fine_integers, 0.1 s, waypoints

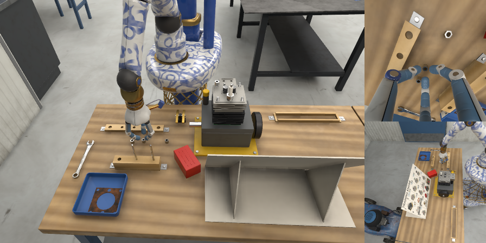R 477 6 780, 0 0 -100, 98 21 0, 20, tips 0 -18 147, 16 9 146, -16 9 146. Base. Camera 1024 341 1450, -68 -22 -70, -26 96 -4
47660,648,77993,-19755,-24371,-39,2039,0,-1801,14675,1622,910,14628,-1555,902,14627,0,0,0

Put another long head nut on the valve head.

47697,649,76306,-19750,-24341,-180,2030,0,-1801,14679,1460,852,14629,-1567,903,14623,-37,-7,2
